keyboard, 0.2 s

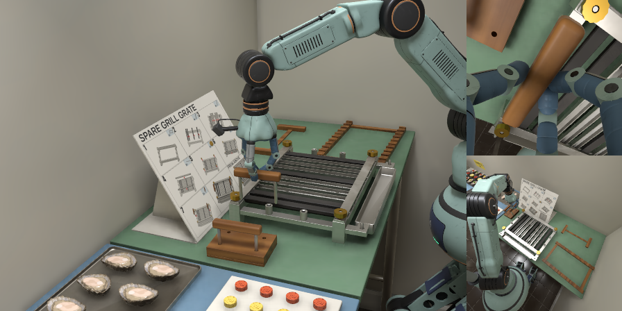R 37 503 1130, 0 100 0, 38 0 93, 14, tips 0 -23 147, 8 8 143, -6 8 143. Base. Camera 664, -2 38 93, 100 4 0

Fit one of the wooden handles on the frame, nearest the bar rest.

> d23 w41 x14
